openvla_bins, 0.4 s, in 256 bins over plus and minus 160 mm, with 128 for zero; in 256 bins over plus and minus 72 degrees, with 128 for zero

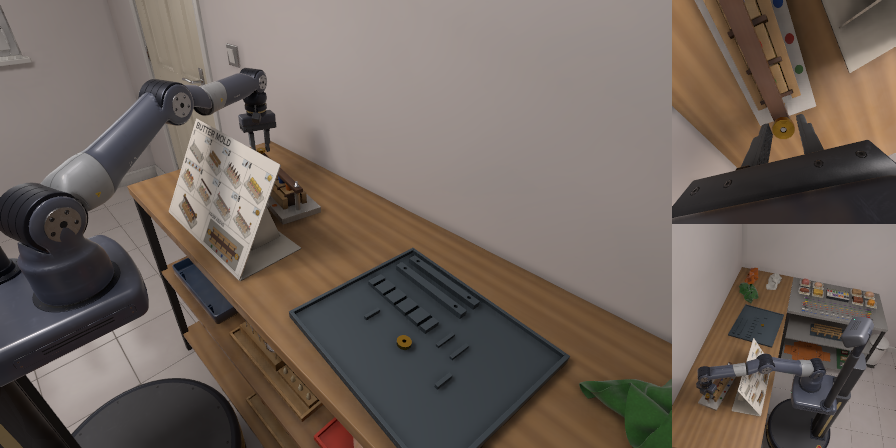R -255 -255 1304, 0 82 57, -89 26 -38, 37. Base. Camera 649, 0 -82 -57

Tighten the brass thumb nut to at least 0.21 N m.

128 128 128 128 175 160 44 128 128 128
